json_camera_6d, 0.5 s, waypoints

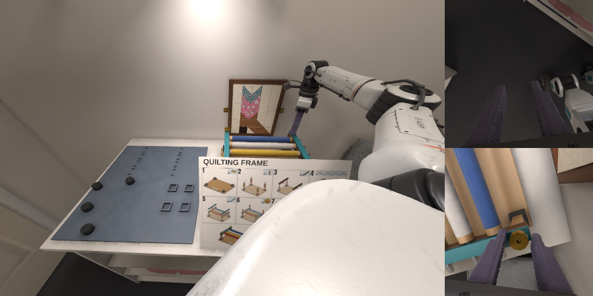R 344 -89 711, 0 77 64, 47 -57 68, 37. L -433 362 112, 0 76 65, 78 -40 47, 37. Base. Head -43 40. Camera 551, 0 -77 -64
{"right": {"position": [0.344, -0.089, 0.711], "rotation": [-0.884, -0.302, 0.357, 0.467, -0.569, 0.677], "gripper": 0.037}, "left": {"position": [-0.433, 0.362, 0.112], "rotation": [-0.624, -0.503, 0.599, 0.782, -0.404, 0.475], "gripper": 0.037}, "base": [0.000, 0.000, 0.000], "head": [-0.749, 0.700]}

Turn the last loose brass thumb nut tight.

{"right": {"position": [0.343, -0.089, 0.711], "rotation": [-0.890, -0.294, 0.347, 0.455, -0.572, 0.682], "gripper": 0.003}, "left": {"position": [-0.433, 0.362, 0.112], "rotation": [-0.624, -0.503, 0.598, 0.782, -0.404, 0.475], "gripper": 0.037}, "base": [0.000, 0.000, 0.000], "head": [-0.748, 0.700]}
